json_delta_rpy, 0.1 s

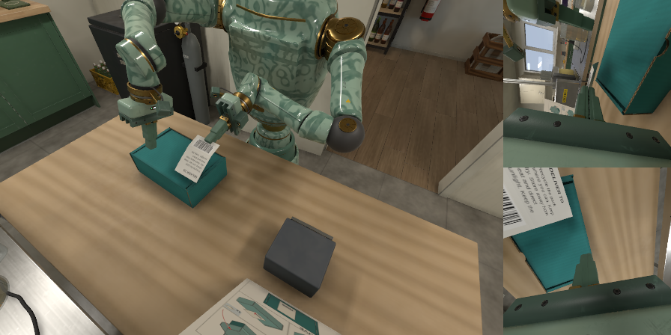R 627 -15 151, 24 -2 -97, 97 0 24, 0. L 524 96 150, 96 3 -26, -26 -1 -97, 0. Base. Camera 836 442 550, -55 -38 -74, -58 81 2

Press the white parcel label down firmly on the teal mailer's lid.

{"left": {"position": {"x": 0.6, "y": -21.0, "z": -0.4}, "rotation": {"roll": -0.2, "pitch": 0.0, "yaw": -0.2}}}
